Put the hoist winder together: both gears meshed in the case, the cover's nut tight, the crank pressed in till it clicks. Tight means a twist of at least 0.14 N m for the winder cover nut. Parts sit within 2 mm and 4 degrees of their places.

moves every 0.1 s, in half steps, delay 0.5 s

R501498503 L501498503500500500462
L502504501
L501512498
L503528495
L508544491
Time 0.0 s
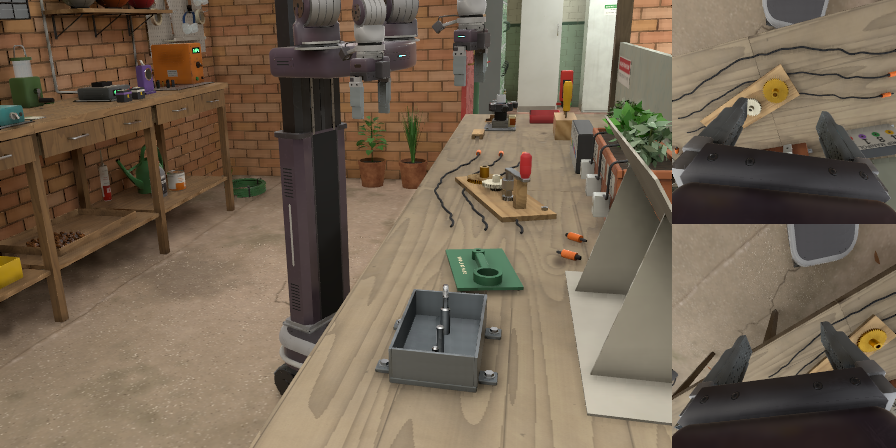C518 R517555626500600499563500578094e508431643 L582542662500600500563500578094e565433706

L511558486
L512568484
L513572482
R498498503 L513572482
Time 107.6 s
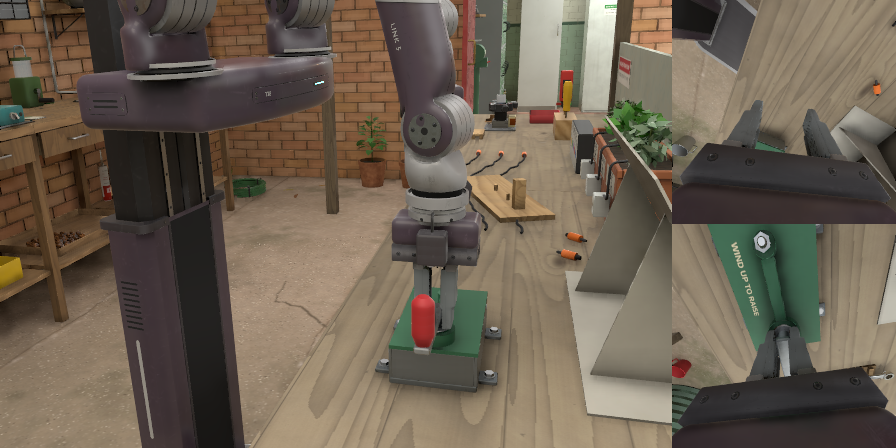C518 R527588418500600499596500472017e505467432 L537561505500600500600500503056e519439522

hold
hold
hold
R499496501
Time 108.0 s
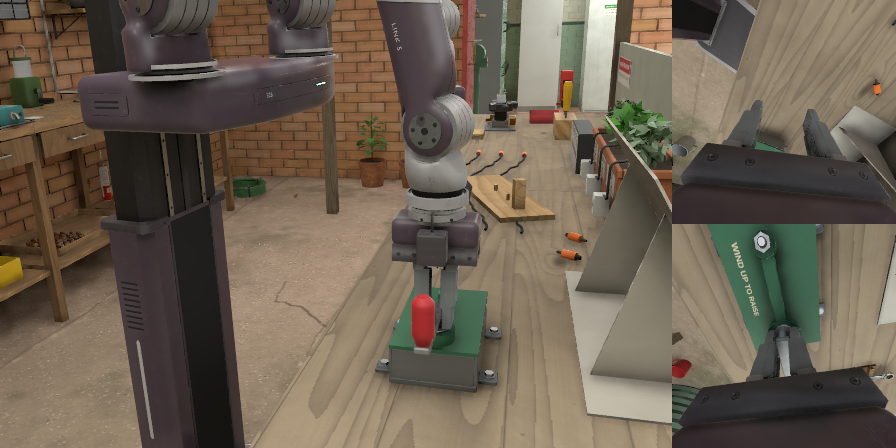C518 R527588418500600499596500472017e505466433 L537561504500600500600500503056e519439522

hold
hold
hold
hold
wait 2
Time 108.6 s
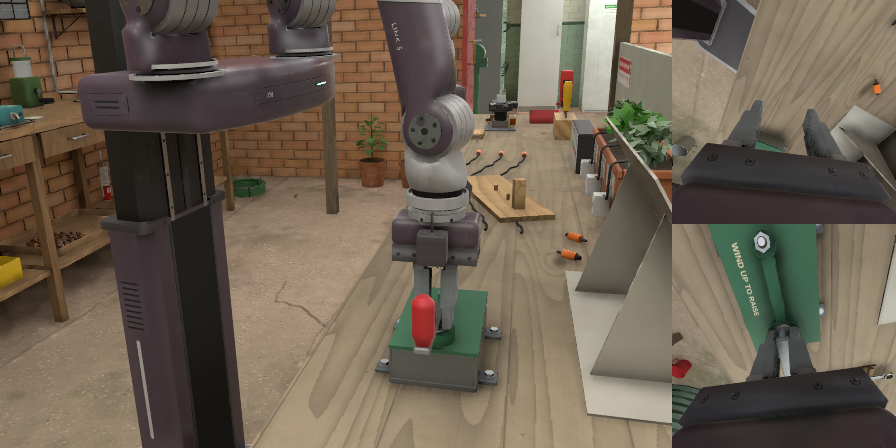C518 R527588418500600499596500472017e505466433 L537561504500600500600500503056e518439522

hold
R499496501500500500518
R499498501
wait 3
R499492501
R499482501
R499464501
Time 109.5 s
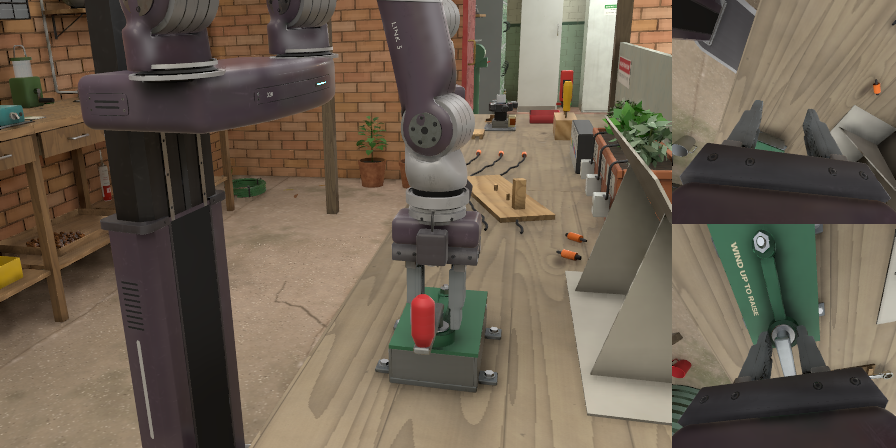C518 R527588418500600499596500472035e505466433 L537561504500600500600500503056e518439522

R501442501
R500422503
R499406501501500501534
R490406507
R478418515
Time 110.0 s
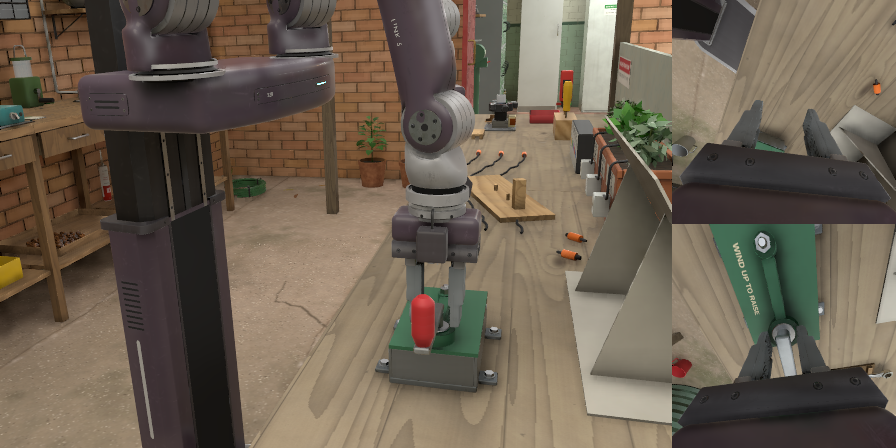C518 R527586418500600499596500472035e504465433 L537561504500600500600500503056e519439522

R462436524
R447454534
R438468539
R438476539
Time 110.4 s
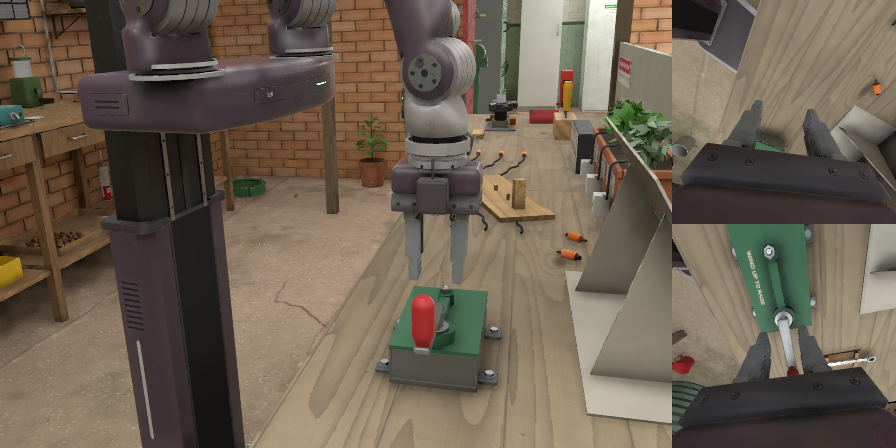C518 R527570418500600499596500472053e499451436 L537561504500600500600500503056e519439522

R449484534
R464488523
R480494514
hold
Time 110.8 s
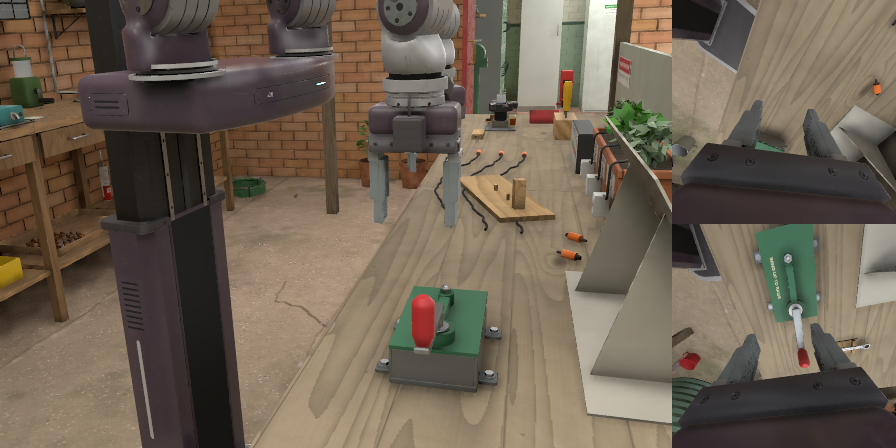C518 R519556423500600500596500472069e491438441 L537561504500600500600500503056e519439522

R497498503
hold
hold
hold
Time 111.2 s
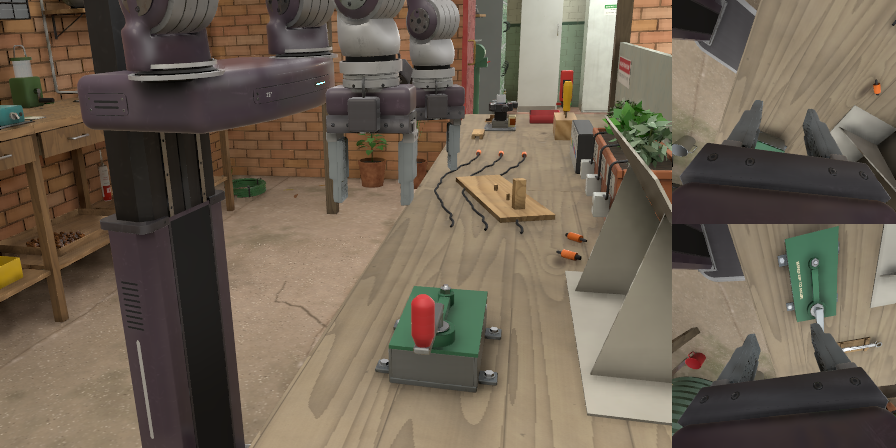C518 R509552429500600500596500472069e484432445 L537561504500600500600500503056e519439522

hold
hold
hold
hold
